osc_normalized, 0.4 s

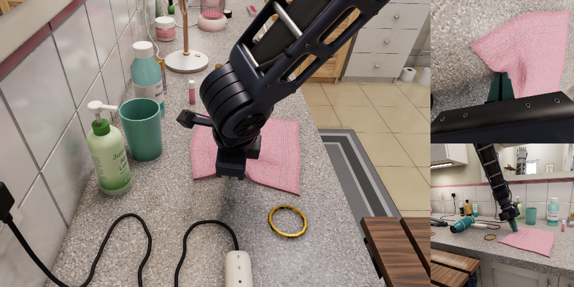R 395 534 21, 37 -6 -93, 92 -14 38, 3. Camera -38 580 453, 76 -2 -65, 0 -100 3

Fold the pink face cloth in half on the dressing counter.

[0.003, 0.000, 0.064, 0.039, 0.273, 0.000, 1.00]
